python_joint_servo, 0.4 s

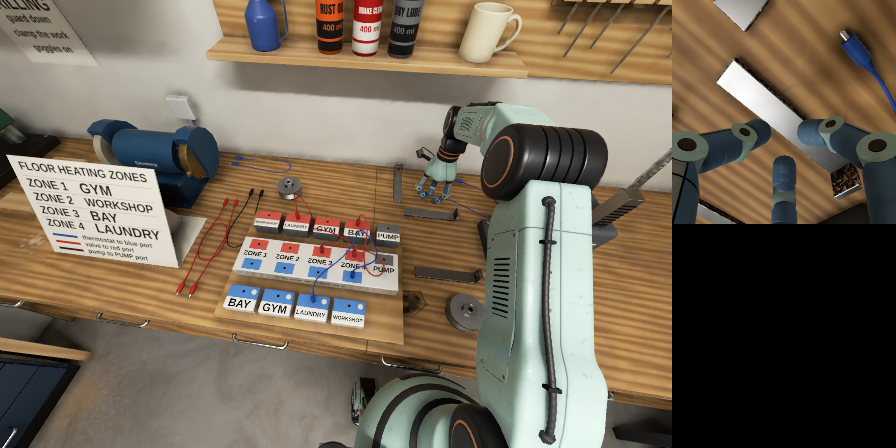R joints 3 51 62 1 68 75, 613 -26 76, -12 2 -99, 20 -98 -5, 23, tips 0 -19 146, 17 10 146, -17 10 146. Torso joints 313. Base. Camera 40 219 675, 57 7 -82, 13 -99 0
arm.servo_j([0.049, 0.898, 1.087, 0.025, 1.190, 1.308])
arm.gripper.move(0.023)
arm.move_thumb(0.000, -0.019, 0.146)
arm.move_index(0.017, 0.010, 0.146)
arm.move_middle(-0.017, 0.010, 0.146)
torso.move(0.313)
base.move(0.000, 0.000, 0.000)

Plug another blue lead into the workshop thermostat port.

arm.servo_j([0.216, 0.962, 0.967, 0.416, 1.194, 1.364])
arm.move_thumb(0.000, -0.020, 0.146)
